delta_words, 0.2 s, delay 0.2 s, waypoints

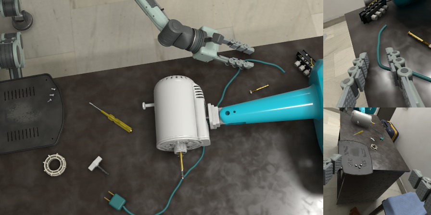R -849 1013 459, 91 31 -26, -20 -21 -96, 116. L 192 1305 593, 88 47 -8, -9 0 -100, 34. Camera 1976, -4 95 32, 100 4 0

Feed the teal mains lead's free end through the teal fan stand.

R right 0 L right 2 down 6 near 1 tipaway 0
